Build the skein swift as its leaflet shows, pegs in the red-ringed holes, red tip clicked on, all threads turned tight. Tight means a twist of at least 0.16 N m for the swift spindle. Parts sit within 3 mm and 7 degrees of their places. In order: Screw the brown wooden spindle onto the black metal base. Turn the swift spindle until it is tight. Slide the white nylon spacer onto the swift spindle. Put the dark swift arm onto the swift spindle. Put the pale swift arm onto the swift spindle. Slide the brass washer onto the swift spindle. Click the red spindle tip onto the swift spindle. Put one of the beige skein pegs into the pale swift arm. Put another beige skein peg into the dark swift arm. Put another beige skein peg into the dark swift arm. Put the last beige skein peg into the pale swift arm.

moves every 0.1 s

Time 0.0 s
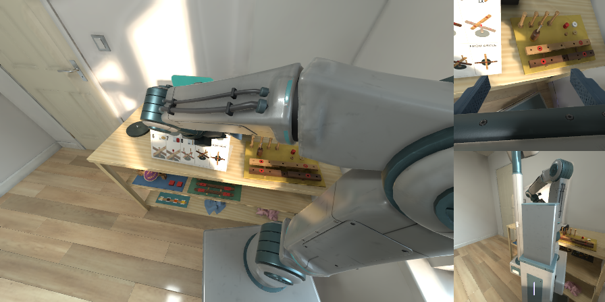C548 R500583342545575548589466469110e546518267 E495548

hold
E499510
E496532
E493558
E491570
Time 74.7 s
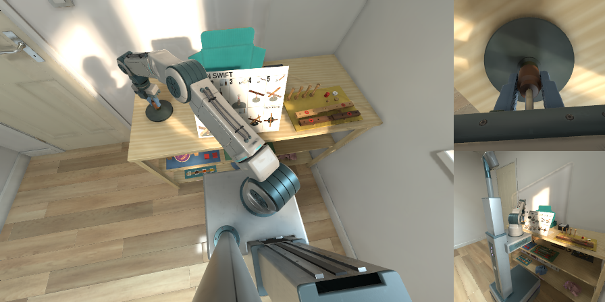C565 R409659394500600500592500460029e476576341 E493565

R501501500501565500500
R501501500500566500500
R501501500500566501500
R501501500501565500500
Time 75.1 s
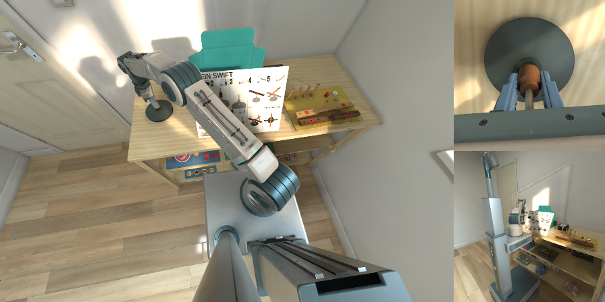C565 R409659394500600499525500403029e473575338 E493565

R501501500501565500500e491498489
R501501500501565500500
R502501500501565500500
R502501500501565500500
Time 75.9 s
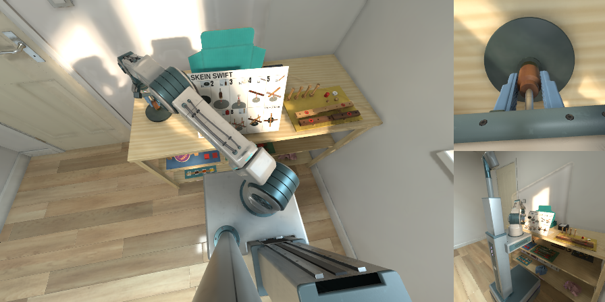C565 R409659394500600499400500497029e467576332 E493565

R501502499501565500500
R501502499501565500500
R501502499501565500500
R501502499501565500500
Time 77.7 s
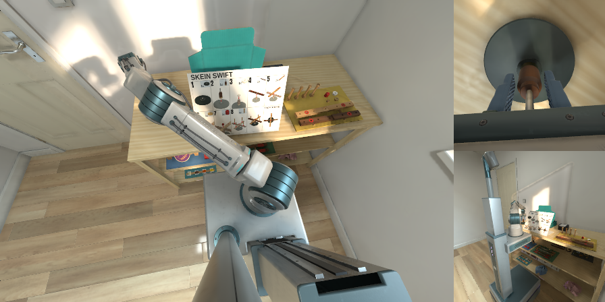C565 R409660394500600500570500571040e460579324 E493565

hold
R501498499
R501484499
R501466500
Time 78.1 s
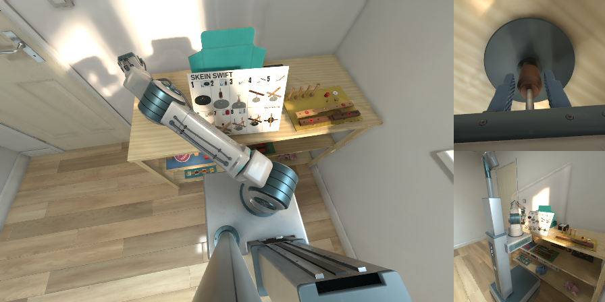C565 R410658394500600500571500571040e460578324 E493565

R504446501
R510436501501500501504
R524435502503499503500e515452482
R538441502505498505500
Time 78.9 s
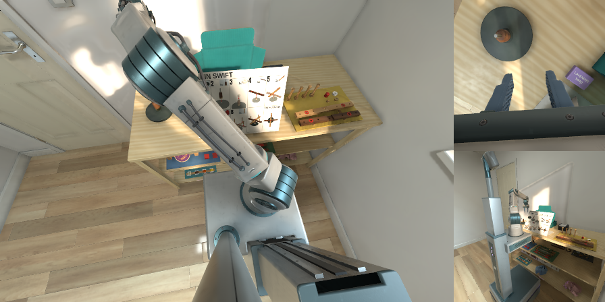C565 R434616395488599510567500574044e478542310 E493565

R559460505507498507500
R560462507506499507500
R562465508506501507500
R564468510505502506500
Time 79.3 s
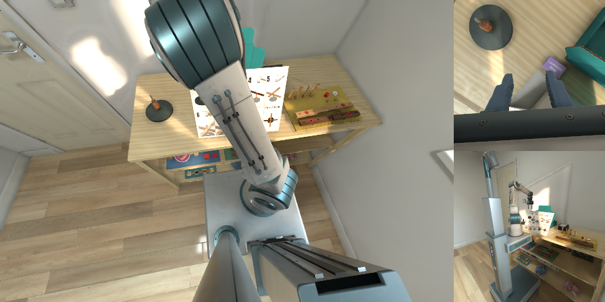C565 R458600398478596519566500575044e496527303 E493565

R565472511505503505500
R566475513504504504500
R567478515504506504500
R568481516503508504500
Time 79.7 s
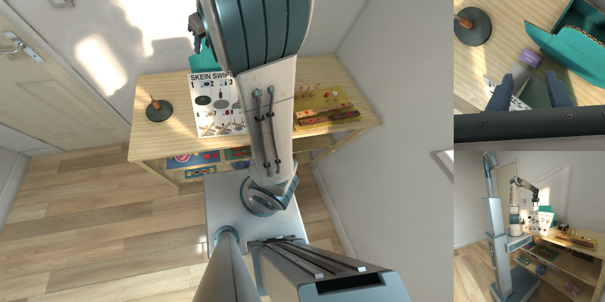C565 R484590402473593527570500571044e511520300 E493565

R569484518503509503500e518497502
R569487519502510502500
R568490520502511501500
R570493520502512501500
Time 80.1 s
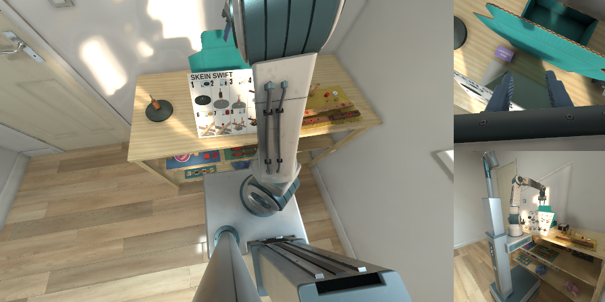C565 R512584409474591533579500561044e518519302 E493565

R571497520502513501500
R571501519502513501500
R571505518501512501500
R571508516501512500500
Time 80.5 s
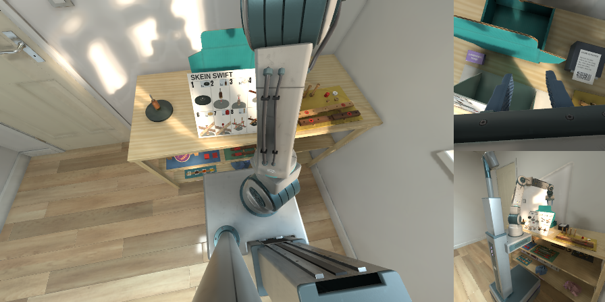C565 R540584417479589539589500546044e522522311 E493565

R571512514501512500500
R570515512502511500500
R570518510502511500500e516515531
R570520509502511500500
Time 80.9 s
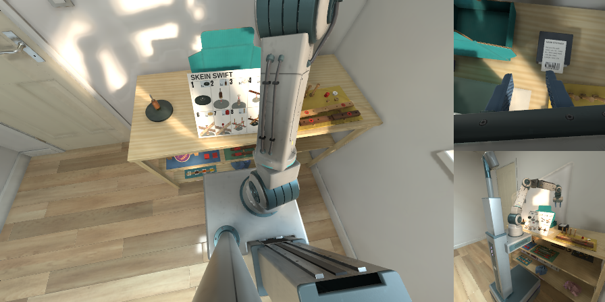C565 R568590421485589544595500532044e528527323 E493565

R568523508501511500500
R568525507501510500500
R568528506501510500500
R567529504501510499500
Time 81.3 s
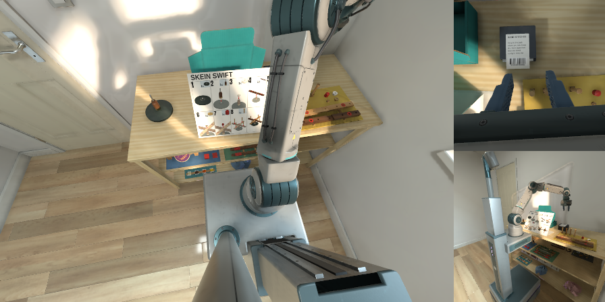C565 R596600424491588546598501518044e539535335 E493565

R566531503501510499500
R565532503501509500500
R564535503501509500500
R563537502501509500500e538534521
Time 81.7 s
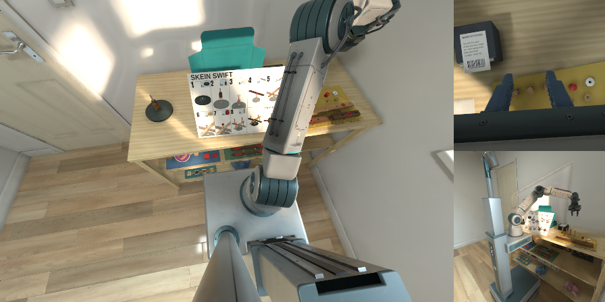C565 R622613424497588547600501505044e554546344 E493565

R562538502501509499500e539537518
R560540502501508499500e541539514
R555541502501508499500e540540510
R549540502501507500500e537540507
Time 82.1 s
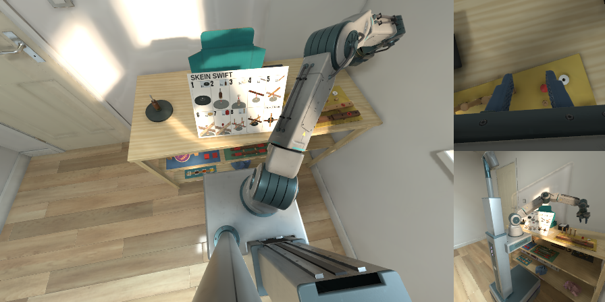C565 R646629424503588548600500494044e570562350 E493565

R541539502501506500500
R536538502501505499500
R529540502501504499500
R523541501501503499500
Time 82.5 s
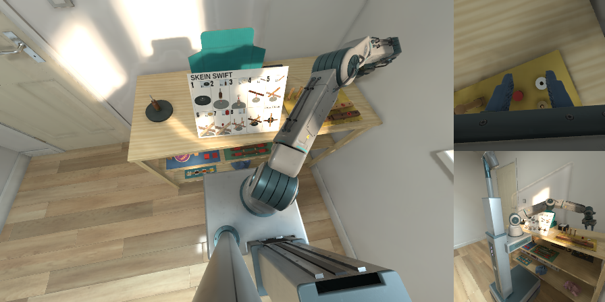C565 R661645425506587548599500487044e583577351 E493565

R516539500500503500500
R509532501
R503519501
hold
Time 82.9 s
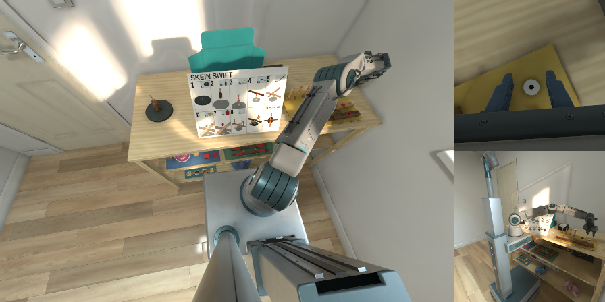C565 R666657425508587548599500484044e588586351 E493565

hold
hold
hold
R500512498
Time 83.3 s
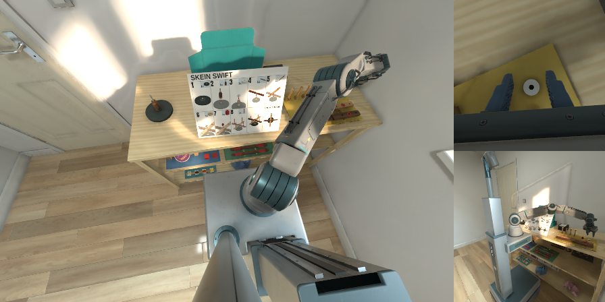C565 R666658425508587548599500484044e588586351 E493565

R500524496
R500530496
R500523498
R500513499
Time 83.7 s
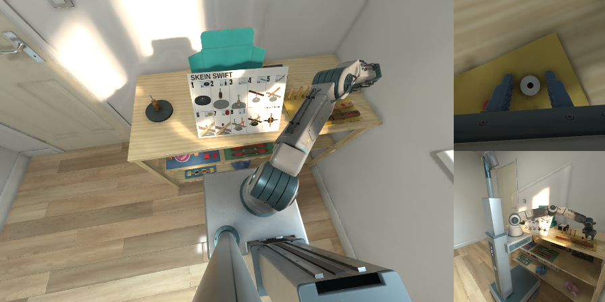C565 R666668424508587548599500484044e589589352 E493565

hold
hold
R499500500500500500460
R499500500500500500460
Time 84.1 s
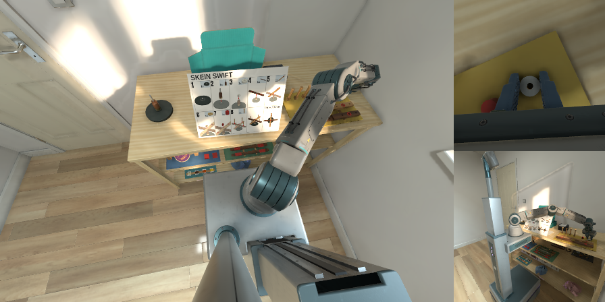C565 R666669424508587548599500484026e589590352 E493565

R500500500500500500473
hold
R500498499
R500491499
R500481500
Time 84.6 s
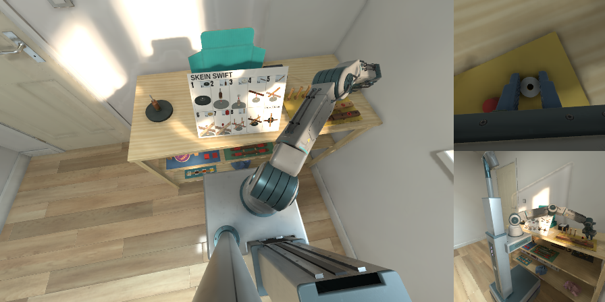C565 R666667423508587548599500484025e589589351 E493565

R500473500e495489500
R499471500
R499476500
R500481500
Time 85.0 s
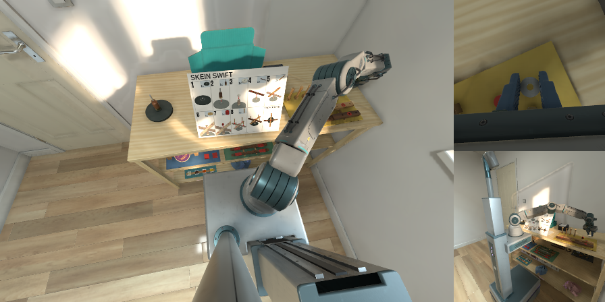C565 R666656424508587548599500484025e587584351 E493565

R500490500
R500496500
hold
hold
R493485499500499500500
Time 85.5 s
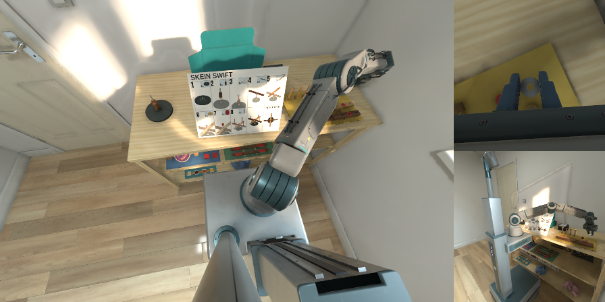C565 R666654423508587548599500484025e587583351 E493565

R484470498500498500500
R467457497501496500500
R454457496500494500500
R443459495500492500500
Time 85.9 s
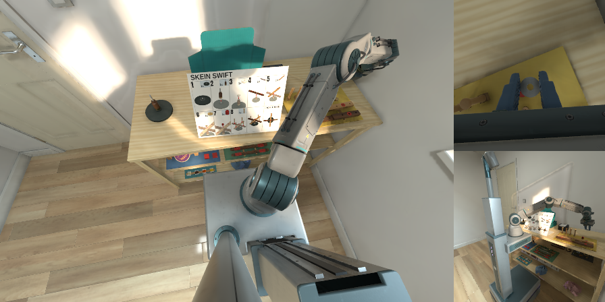C565 R657643423506587550599500488025e577568351 E493565

R439462494499491500500e452453493
R437466493499491501500e452458490
R435468494499491501500
R434471494500491500500
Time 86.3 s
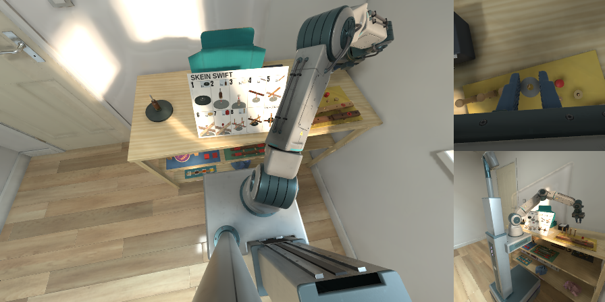C565 R630626421500587550600500501025e558550346 E493565

R434472493500490500500
R433474493499490501500
R433475493499489501500
R432477492499489500500
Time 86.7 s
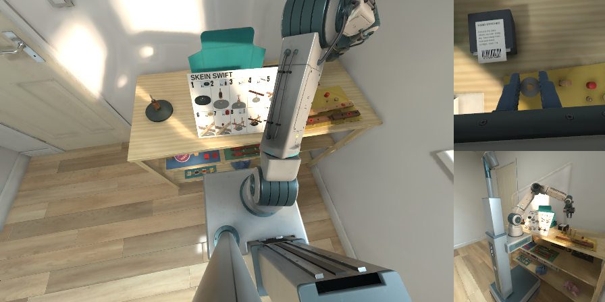C565 R603616419493587549599500514025e543536336 E493565

R431479492500488500500e468476470
R431481492500488501500
R431482492499488501500
R431483491499488500500
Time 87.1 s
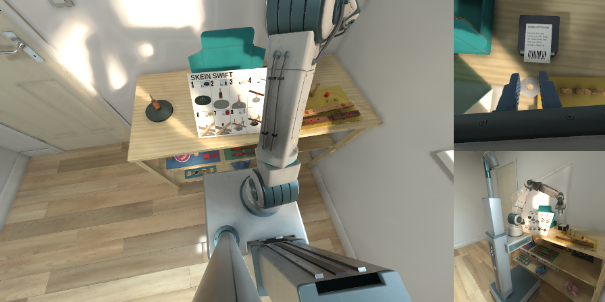C565 R576608416485587547595500530025e531527324 E493565

R430485491500487500500
R430486491500486500500
R430487490499486500500
R430488490499486501500
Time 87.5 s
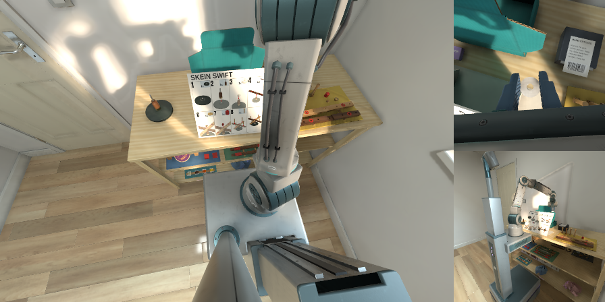C565 R548602412477587544588499547025e525521311 E493565

R429489490500486501500
R430490490500486500500
R430491490500486500500
R429492490500485500500e488499490
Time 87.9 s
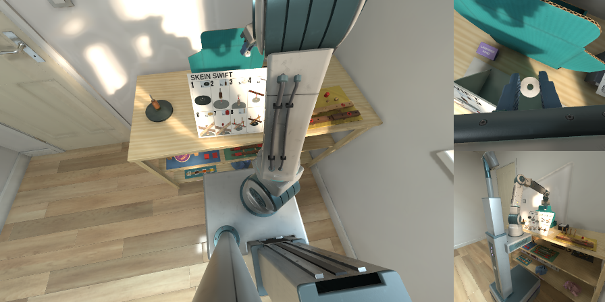C565 R519598409469587538578499563025e523519304 E493565

R429494490500485501500e486500494
R428497489500486500500
R429499489500486500500
R430501489500486500500
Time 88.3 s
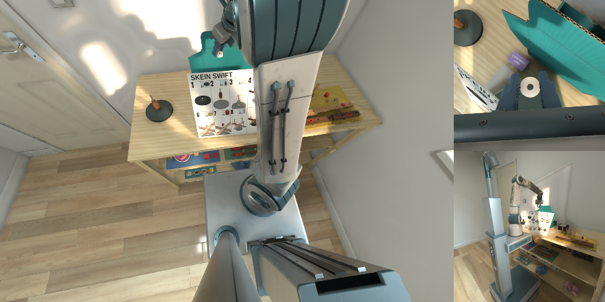C565 R491596405463587532563499577025e517519302 E493565

R430504489500486501500
R430507489500486501500
R431512489500487500500
R431517489500487500500
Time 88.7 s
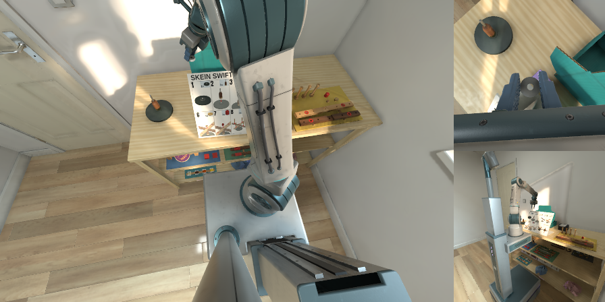C565 R463599401457587523548500588025e508522304 E493565

R433522489500488501500
R436528490500489501500e468519512
R440534491500490500500
R444539491500490500500
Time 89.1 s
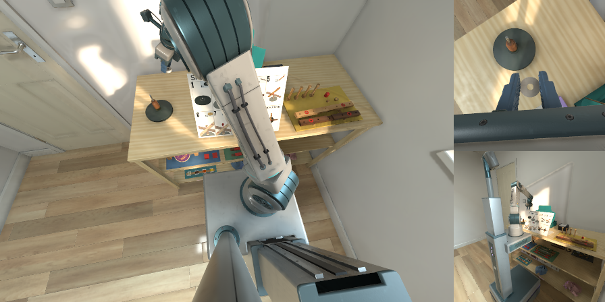C565 R437610397454587516533500594025e495530310 E493565

R449540492500491501500
R458537493501493501500
R466532494501495500500
R474529495501496500500
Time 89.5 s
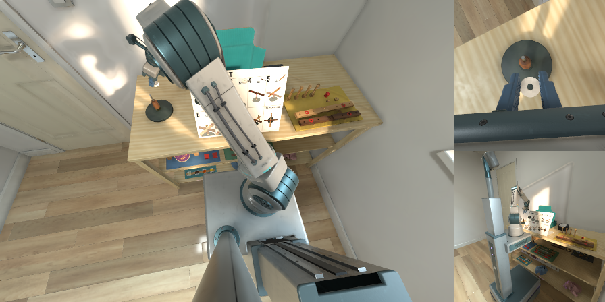C565 R419625394452587512523500597025e485539315 E493565

R480528497500497500500
R486527498500498501500
R492523499
R497515499500499500500
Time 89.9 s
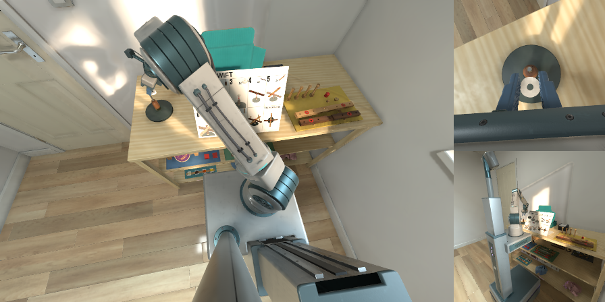C565 R413636393452587510520500598025e481544319 E493565

hold
hold
hold
hold
hold
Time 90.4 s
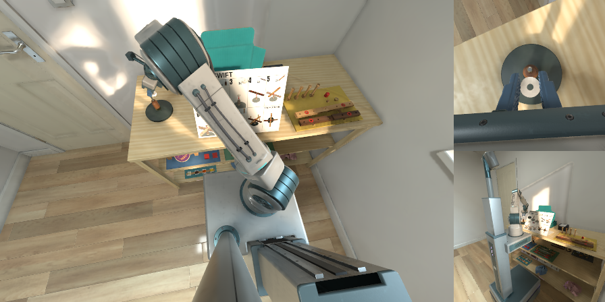C565 R413637393452587510519500598025e480545319 E493565

R493501502
R486502503
R483504503
R486504503
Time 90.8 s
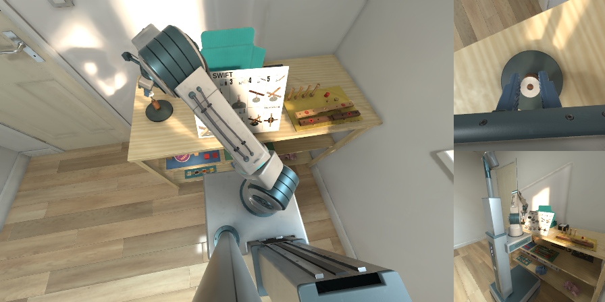C565 R408638394452587509519500598025e478548320 E493565

R492504502
R497505501
R499507500500500501500
R500508500
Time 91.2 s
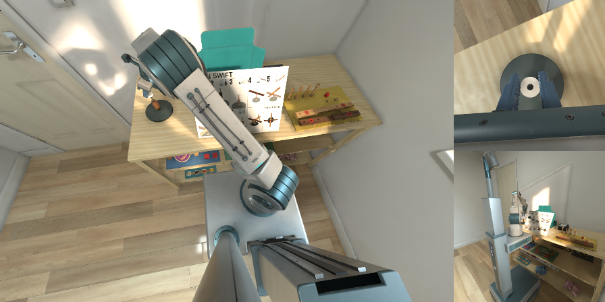C565 R406640395452587510519500598025e476550321 E493565

R500513500
R500518500
R500520500
R500518500
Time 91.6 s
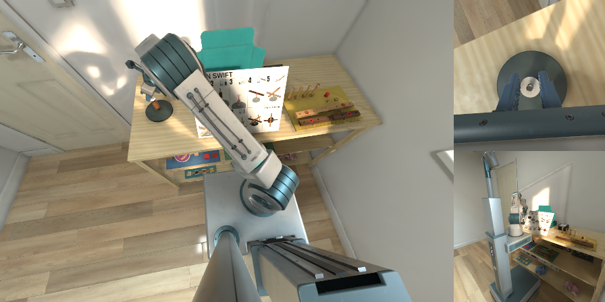C565 R406647394452587509520500598025e476552323 E493565

R500511500
hold
hold
R500500500500500500513
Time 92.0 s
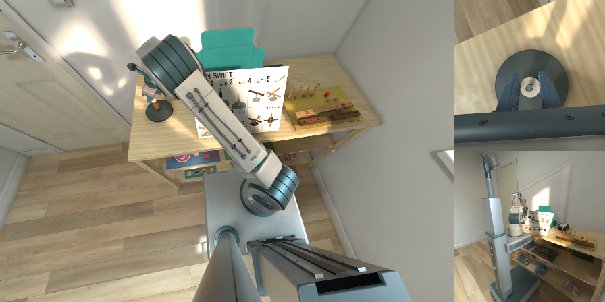C565 R406649395451587510520500598025e475554324 E493565

hold
hold
hold
R500498500
R500485500
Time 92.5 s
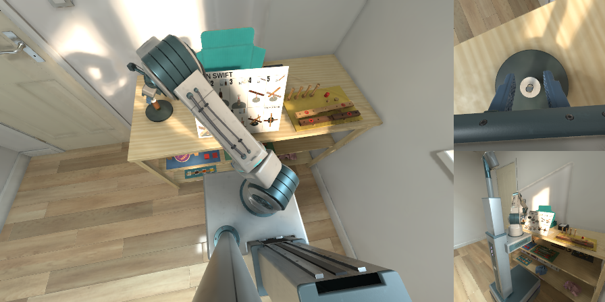C565 R406649394452587509520500598038e475554324 E493565

R502468500
R510450500e509478484
R520441500500499499506e516472483
R532441500e524468484
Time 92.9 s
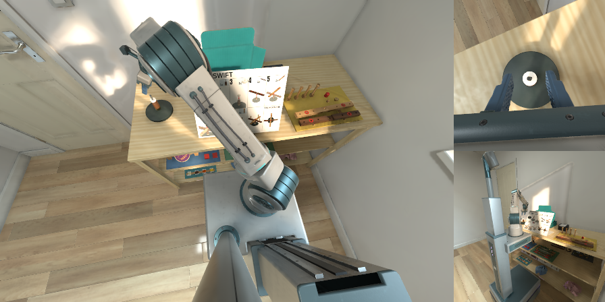C565 R410632394452587509519500598044e479546319 E493565

R542445501500498499500
R551451500499498498500
R554454500499497498500
R557458500499497498500
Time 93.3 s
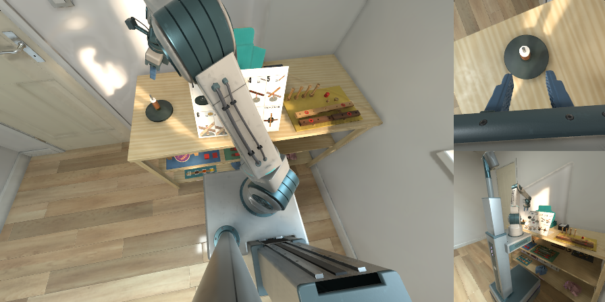C565 R431610394453588508516500599044e492533313 E493565

R559462501499497498500
R562465501500497498500
R563468500500497498500
R565473501499497498500
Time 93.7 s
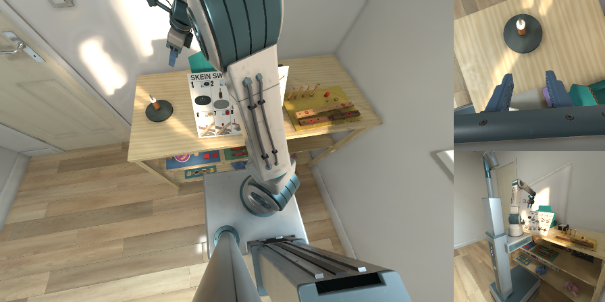C565 R452597394455589506512499599044e505525308 E493565

R567477502499497497500
R568481502499497497500
R569483501500497497500
R570487501500498497500e518495497
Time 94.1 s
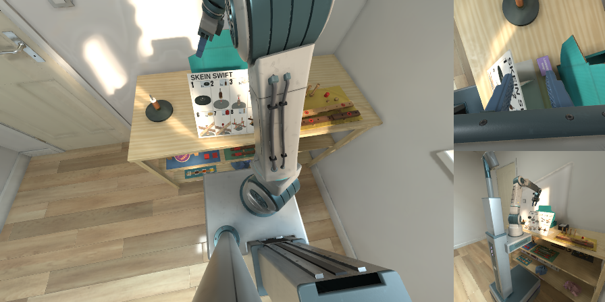C565 R482588395458591504508499600044e516521306 E493565

R570490502499498497500
R569494502499497497500
R570496503500497497500
R571498502500497497500
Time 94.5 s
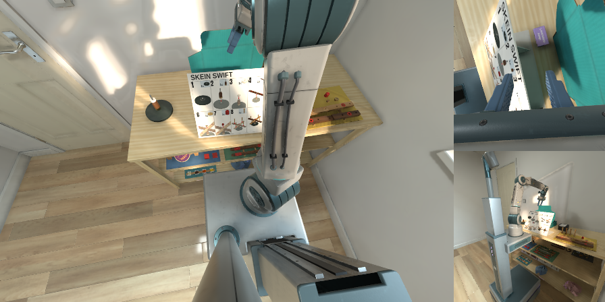C565 R510585395461592502504500600044e522520306 E493565

R571500502500497497500
R570503502
R570506502500498497500
R570508500500497497500
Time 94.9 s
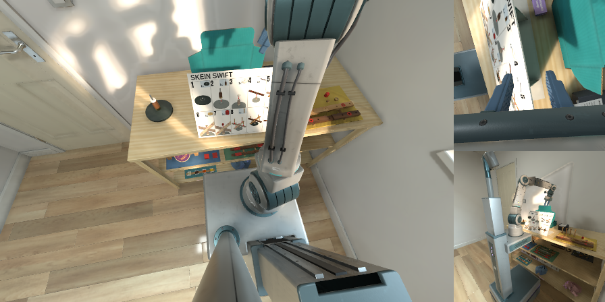C565 R538587395464593501501500600044e528521311 E493565

R569511498500497497500
R569514497500497497500
R568517496500497497500
R567520495500497497500e518514526
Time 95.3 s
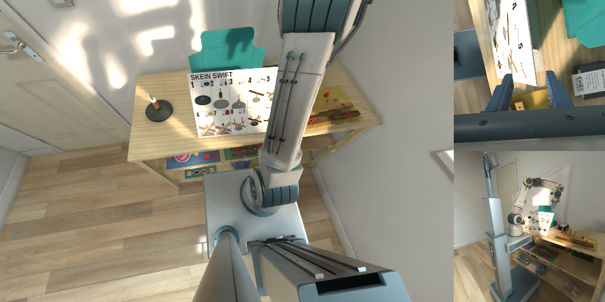C565 R566592394467594499496500600044e536524320 E493565

R566523494500497497500
R565526493500497497500
R564528491500497497500
R562532489500497497500
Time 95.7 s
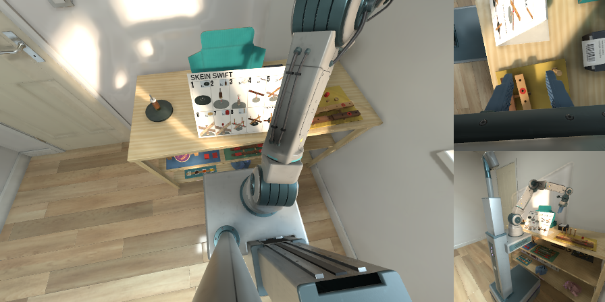C565 R589601391470595498493500600044e545531329 E493565

R559535488500497497500
R557538487500497497500
R557539487500497497500
R555542486501497497500
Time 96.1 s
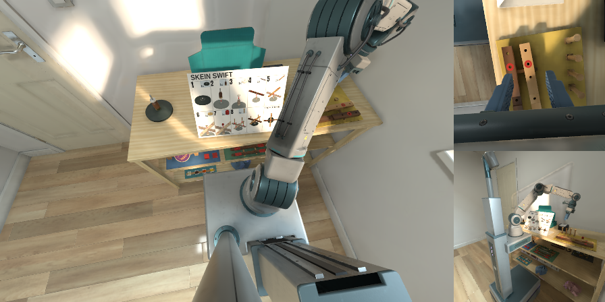C565 R615618384473596496488500599044e558539337 E493565

R553543486501497498500
R551545486500497498500
R549545488500497498500e533532513
R542544490500497498500e529531511
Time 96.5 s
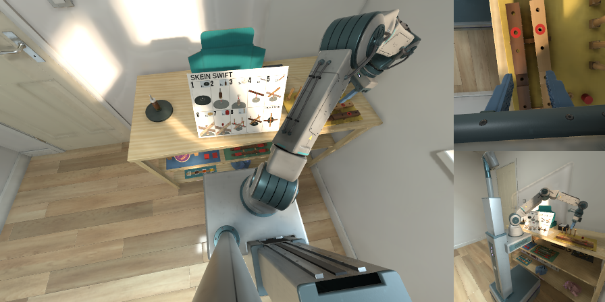C565 R635637379475597496483500599044e572552342 E493565

R534541491501498498500e525528508
R527540493501498498500
R522540495
R515536497500499499500
